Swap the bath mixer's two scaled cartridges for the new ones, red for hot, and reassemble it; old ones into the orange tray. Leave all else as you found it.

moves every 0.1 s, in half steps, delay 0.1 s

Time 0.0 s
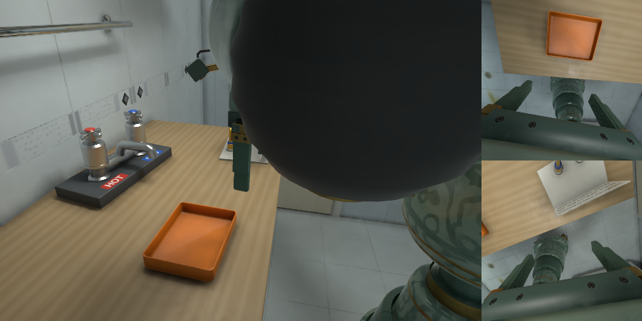C527 R536557439501600500533500595110e592503484 L505555346500600500532500595110e509506273

hold
B501499498
B504497492
B507494485
R500500503 L500500503 B511491477
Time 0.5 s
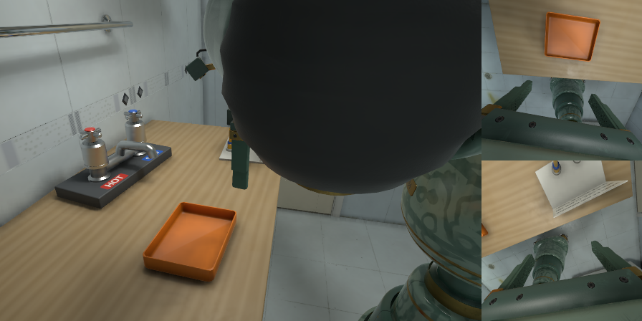C527 R536557441501600500534499594110e592503485 L504555348500600501534500594110e508506275

B514488470
B517485463
B520483458
B522481452
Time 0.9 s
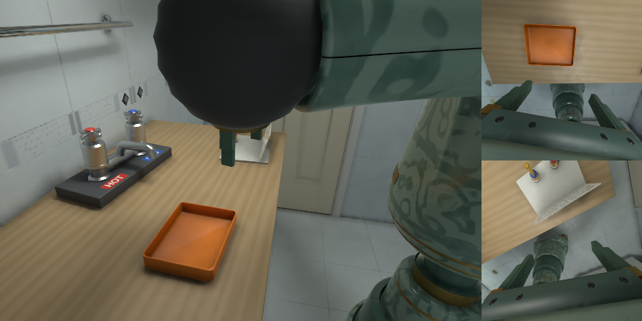C527 R542557458501600500544499590110e603503496 L500555369500600500544500590110e495506297

B523479448
B525478445
B527477443
B526476443
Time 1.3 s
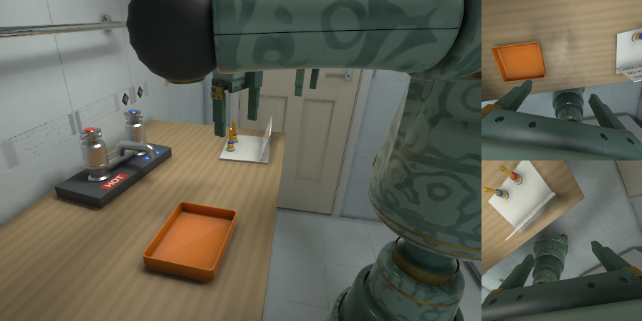C527 R553557481501600500558500581110e620503508 L497555400500600500558500582110e481506329

B526476443
B526477443
B525478446
B523479450
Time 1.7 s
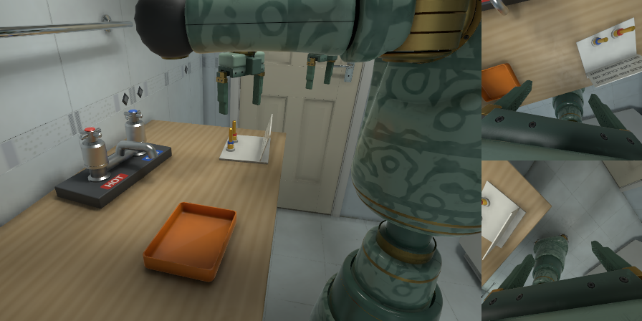C527 R567557500501600500569500572110e634503516 L500555428500600500569500572110e474506356

B521481455
B519484459
B516487465
B513489472
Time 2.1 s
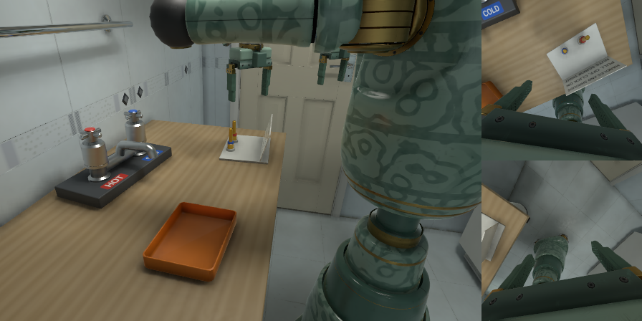C527 R582557515501600499578500562110e651503522 L506555453500600500578500562110e470506386

B509492480
B506495487
hold
hold
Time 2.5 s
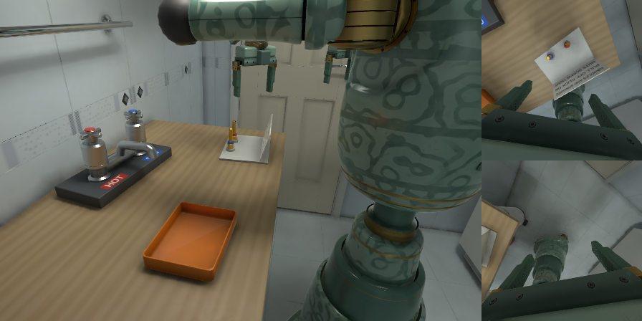C527 R588557521501600499581500558110e659503524 L509555463500600500581500558110e470506400

hold
hold
hold
L487500497500502500460
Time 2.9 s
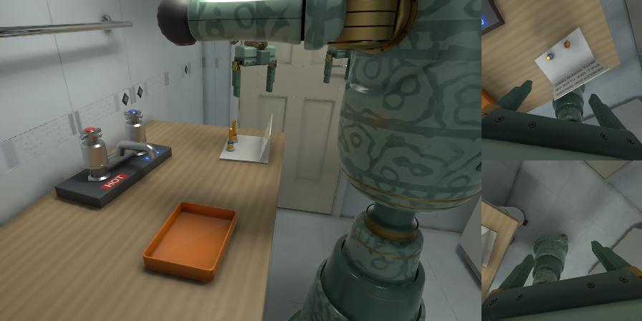C527 R588557520501600500581500558110e659503524 L509555462500600500581500558110e470506400

L468500491501502501460
L444502482501504501460
L426504478500506500482
L409506473499506501500
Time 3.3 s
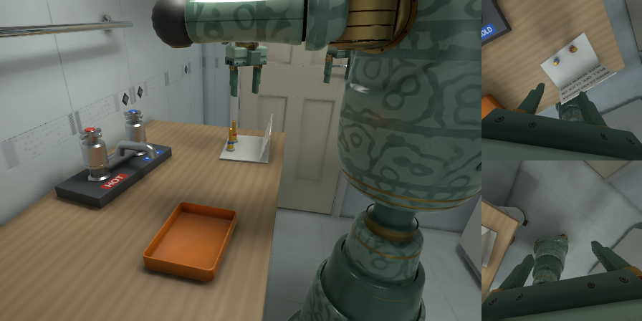C527 R588557520501600500581500558110e659503524 L500556460500600501583500556056e469507396

L399504472499506501500
L395506471500506500500
L393506470500506500500
L396506470499506501500
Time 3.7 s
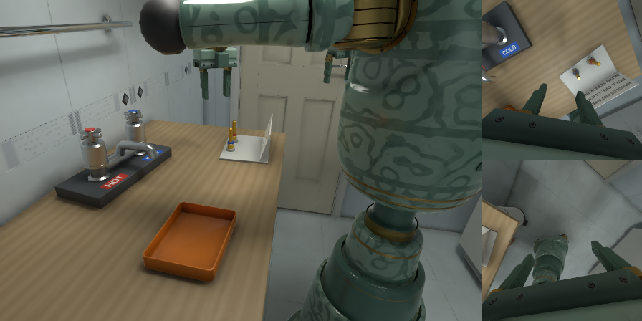C527 R588557520501600500581500558110e660503524 L476557453500600501585500552056e467509381

L393506470499506501500
L395506471
L396506470501504501500
L396506470500506503500
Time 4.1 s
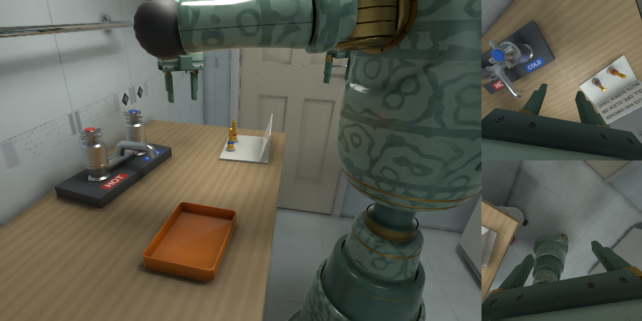C527 R588557520501600500581500558110e660503524 L456558448500600500587500549056e467509376

L396508470499506501500
L405508475499506501500
L415508478501506501500
L437506484501506501500
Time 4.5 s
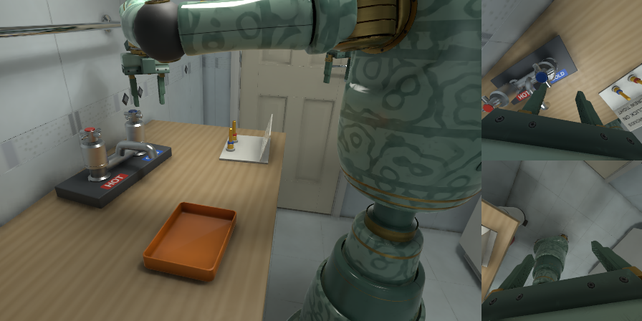C527 R588557520501600500581500558110e660503524 L435560442500600500589500545056e467510376

L455506487
L473506495
L486504498
hold
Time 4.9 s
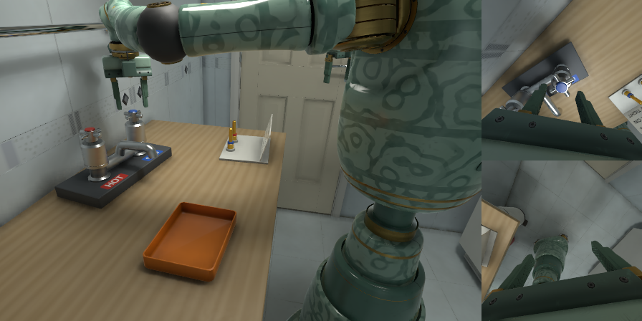C527 R588557520501600500581500558110e659503524 L426562440500600501590500543056e467511379

hold
hold
L500500500
L500502500
L500514503
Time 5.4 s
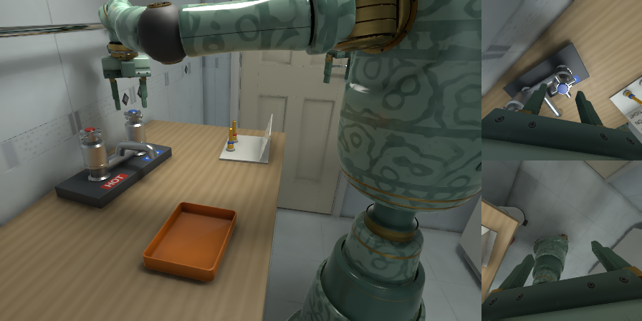C527 R588557520501600500581500558110e659503524 L426562440500600500590500543056e467511379

L502528504
L502534504501502499500
L501530501
L501520499
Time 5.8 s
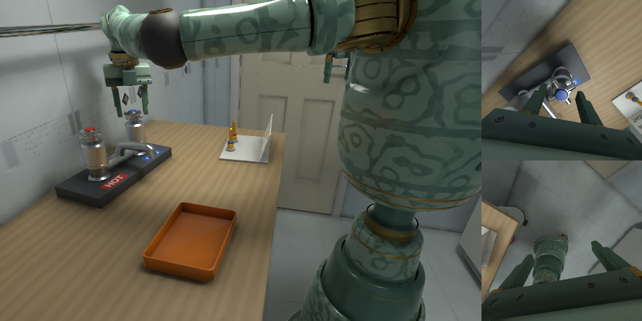C527 R588557520501600500581500558110e659503524 L426568441501600501590499543056e467514380

L501510499
L500504500
hold
hold
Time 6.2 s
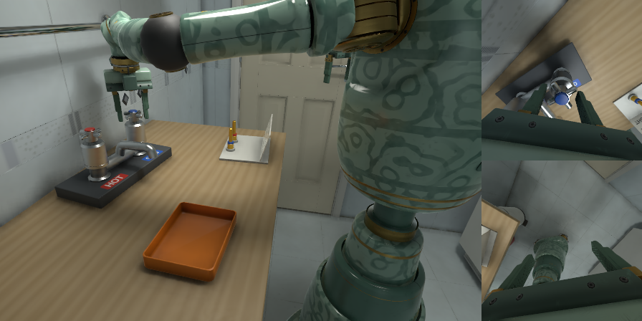C527 R588557520501600500581500558110e659503524 L426570441500600501590499543056e468515380

L501498499500500500460
L501498499500500500460
L501498499500500500462
hold
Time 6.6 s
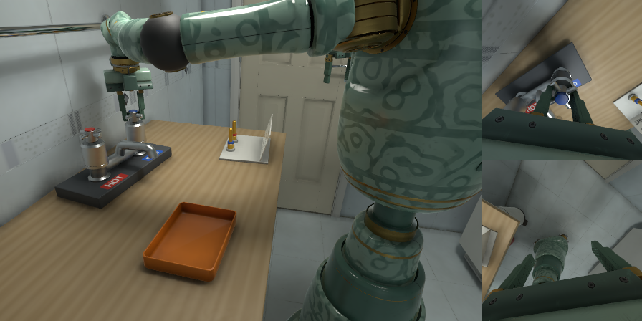C527 R588557520501600500581500558110e659503524 L426570440501600501590499543033e468515380

L500498500
L500492500
L500484500
L500470500
L503454503501502501500
L519460517500510503500
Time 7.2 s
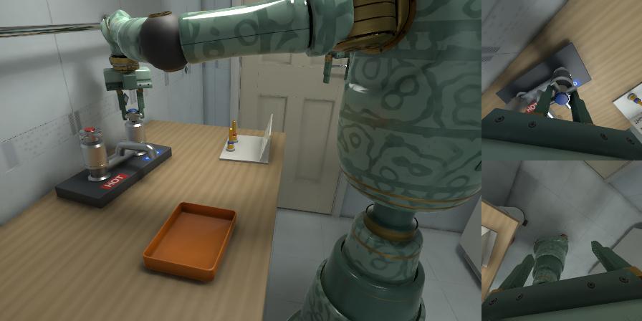C527 R588557520501600500581500558110e659503524 L426566440500600501590499543033e467513380

L536472535500520500500
L551494551499530499500
L559512560500536500500
L562528563500538500500
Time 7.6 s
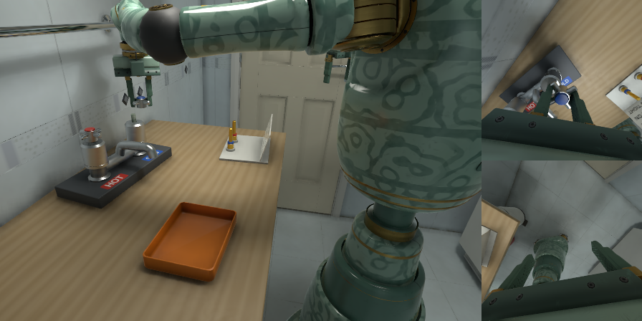C527 R588557520501600500581500558110e659503524 L434563449500600501596500527033e468513384

L563534561500540500500
L562540560500540500500
L559540560500538500500
L559544557501538499500
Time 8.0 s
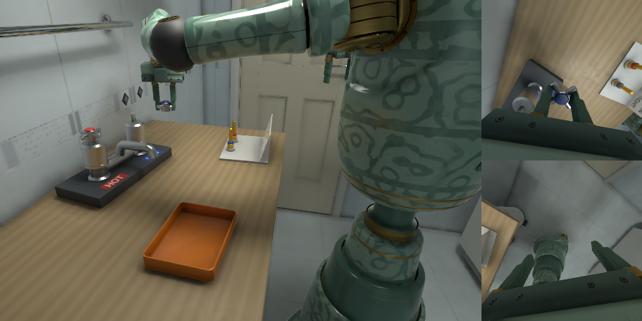C527 R588557520501600500581500558110e659503524 L446569460500600501600500502033e469517391

L557548556501538499500
L554552553500538500500
L552556553501538501500
L550562549501538501500
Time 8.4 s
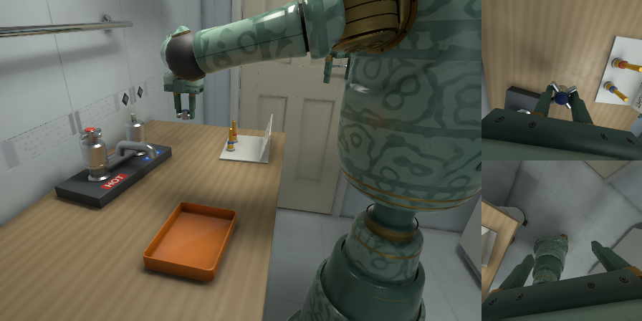C527 R588557520501600500581500558110e659503524 L458580472501600500596500474033e473524401

L544564544501538501500
L533566532500534500500
L523564523500526500500
L512552511501514501500
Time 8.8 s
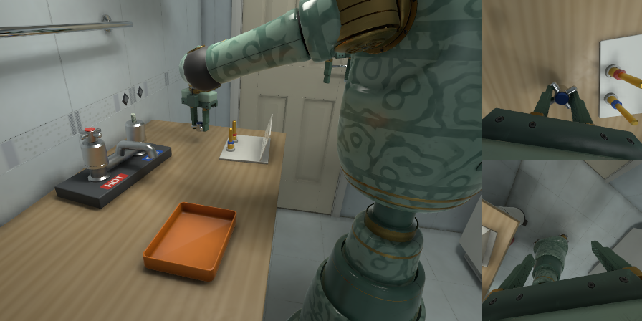C527 R588557520501600500581500558110e659503524 L468595482501600500585500447033e482533412

L503538503501506501500
L499522499
L500512497
hold
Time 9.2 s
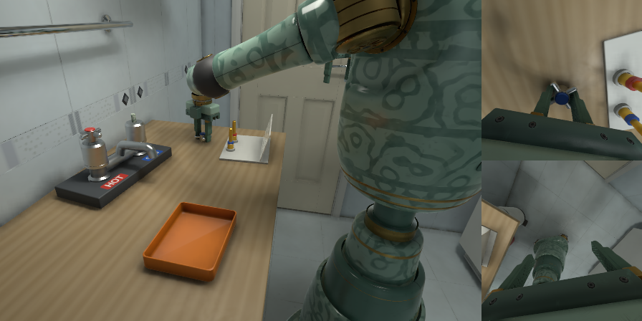C527 R588557520501600500581500558110e659503524 L468603483500600501582500443033e484535413

hold
L501502499500500500523
hold
hold
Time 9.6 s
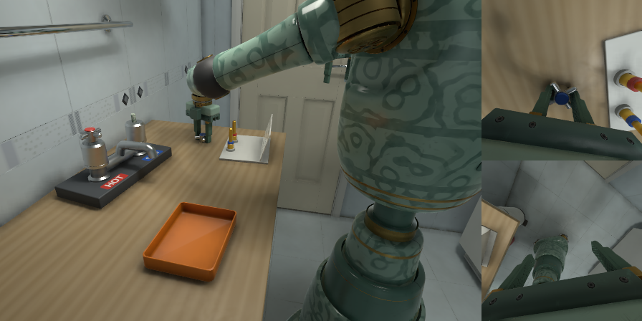C527 R588557520501600500581500558110e659503524 L468603483500600501582501443051e484535413

hold
L500492500
L500486500
L499474499
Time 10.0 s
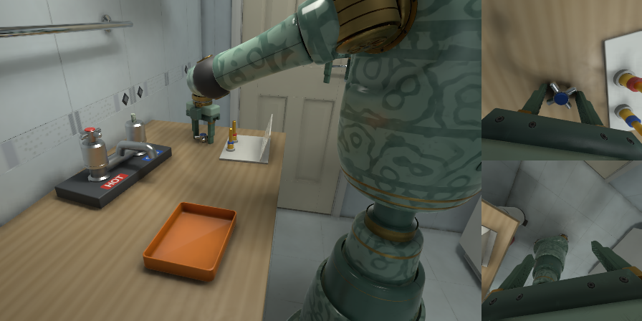C527 R588557520501600499581500558110e659503524 L468602483500600501582501443056e483535413

L499462499
L494444492500500500516
L482428481
L465422464
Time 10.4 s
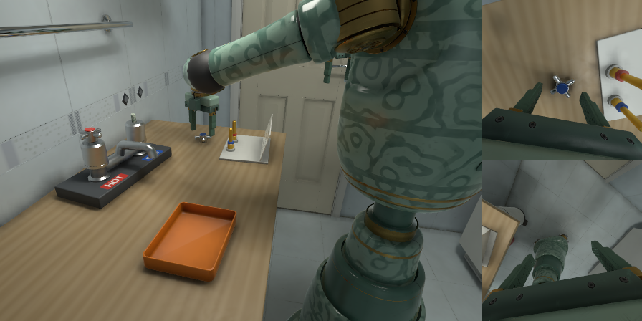C527 R588557520501600499581500558110e659503524 L467591482499600501582501443072e479530409

L451426449
L441432437
L435440432
L432448429499498499500
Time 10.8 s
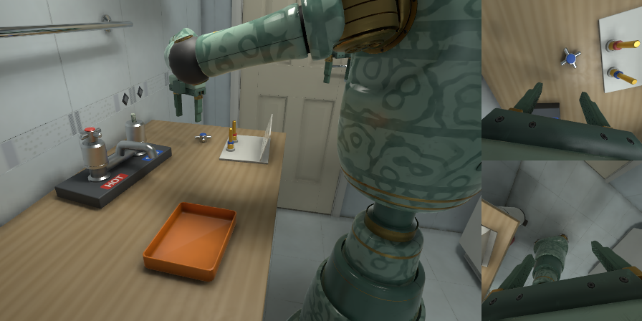C527 R588557520501600499581500558110e659503524 L457578471499600501582501443072e474525401

L430452428
L427456425
L429462427
L430466428500500500500
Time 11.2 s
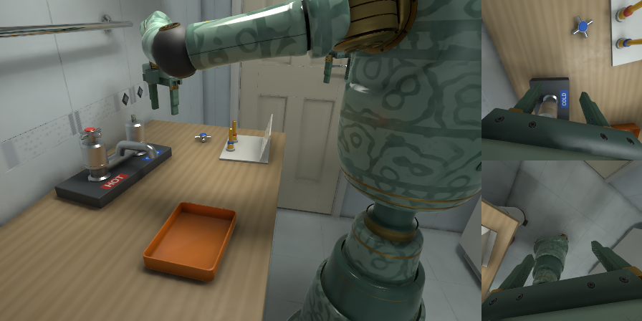C527 R588557520501600499581500558110e660503524 L442568456500600501582500443072e469519389

L436472433
L447480445
L459490459
L474498475
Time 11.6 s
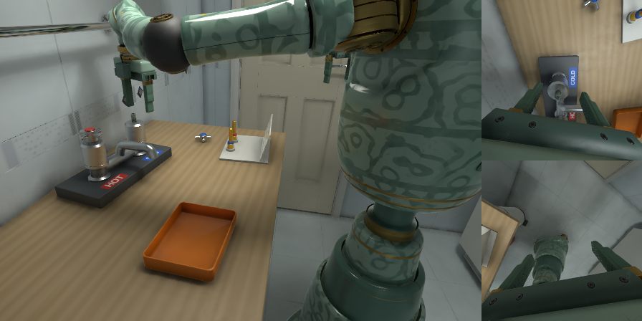C527 R588557520501600500581500558110e660503524 L428563442500600501582500443072e468516381

L486504485
L494504492
hold
hold
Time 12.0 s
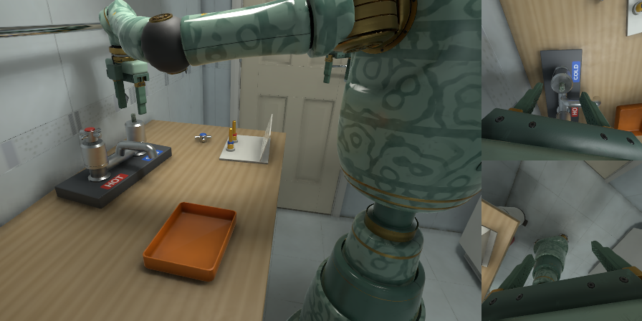C527 R588557520501600500581500558110e659503524 L426564440500600501582500443072e468516380

hold
L500500500
L500502500
L503516500
L504534498
L501556499
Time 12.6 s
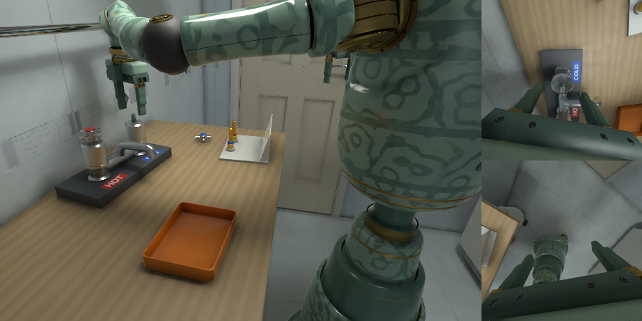C527 R588557520501600500581500558110e659503524 L426565440500600501582501443072e468516380

L501570499
L500562500
L500544500
L500524500
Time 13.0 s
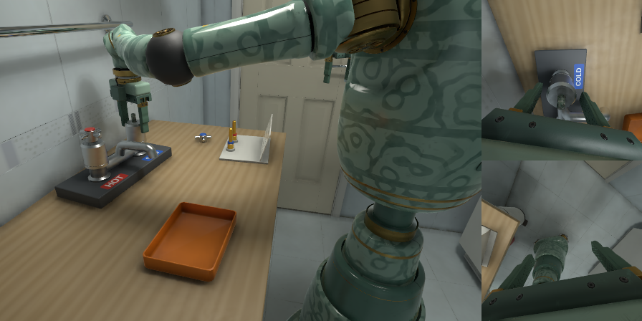C527 R588557520501600500581500558110e659503524 L426579441500600501582500443072e469523381

L501512499
hold
hold
L501498499500500500460
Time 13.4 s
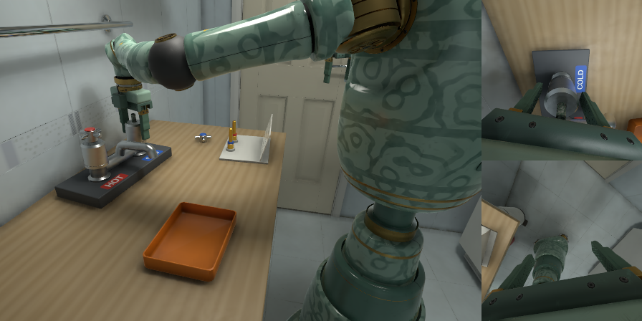C527 R588557520501600500581500558110e659503524 L426582441500600501582500443072e470523381

L501498499500500500460
L500498500500500500460
L501500499500500500490
L501498499500500500490
L501488499500500500490
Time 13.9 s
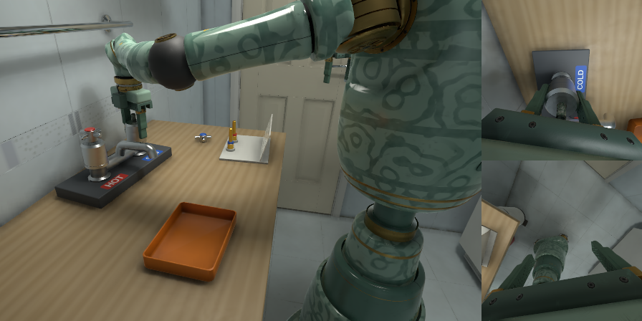C527 R588557520501600500581500558110e659503524 L426582441500600501582500443051e470523381

L501474499
L501448499
L503434500
L500422500
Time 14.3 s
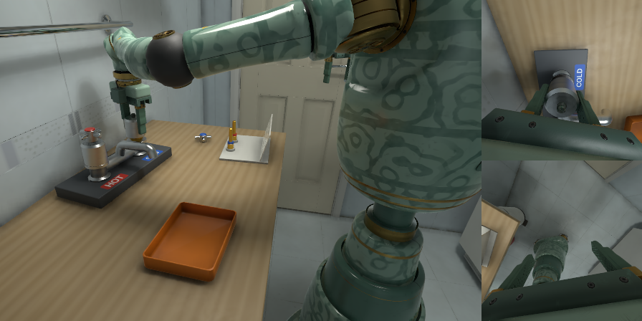C527 R588557520501600500581500558110e659503524 L427575440500600501582501443051e469520380

L504418498500502500500
L529432488500510500500
L558460477499522499500
L576494468499532499500
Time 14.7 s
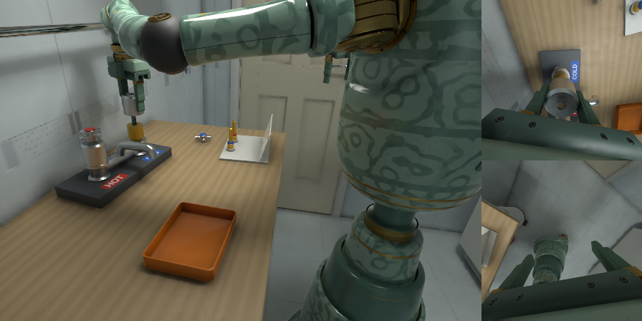C527 R588557520501600499581500558110e659503524 L430560439499600501579501439051e467514374

L581520465499536499500
L583538466500538497500
L580544467500540497500
L576550468500540497500
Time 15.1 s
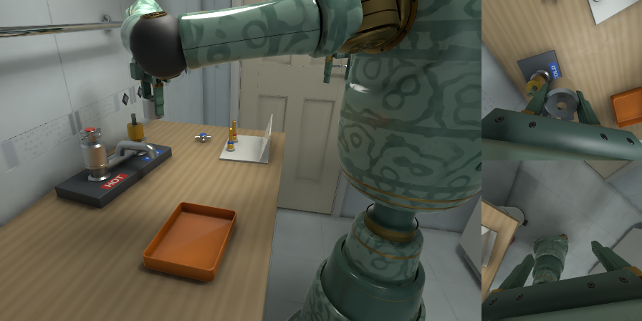C527 R588557520501600499581500558110e659503524 L445564433499600501564501423051e469515364

L575558470499540499500
L569564473499540499500
L564566473499540499500
L555572477501538499500
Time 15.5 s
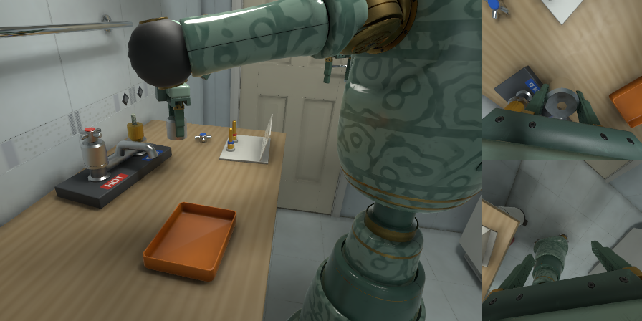C527 R588557520501600499581500558110e659503524 L460576427499600500539500408051e471517355

L547576480501538499500
L533576487500534500500
L519570493500528500500
L510556498500516500500
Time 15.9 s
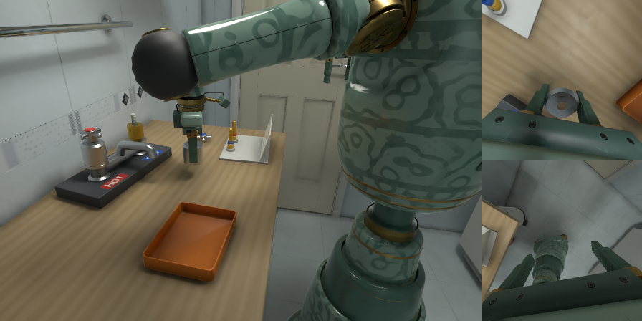C527 R588557520501600500581500558110e659503524 L470593423500600500511500401051e473522352

L504538498
L501522499
L500512497
L500506500
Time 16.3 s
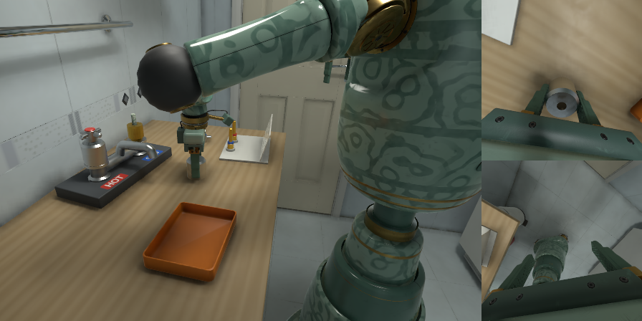C527 R588557520501600500581500558110e659503524 L471601423500600500506500400051e474525353

L500502500
hold
hold
L500502500500500500522
hold
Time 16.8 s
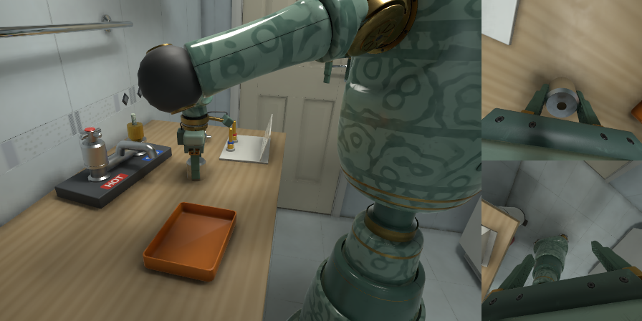C527 R588557520501600500581500558110e659503524 L471601422500600500506500400051e474525353

hold
hold
L500492500
L500478500
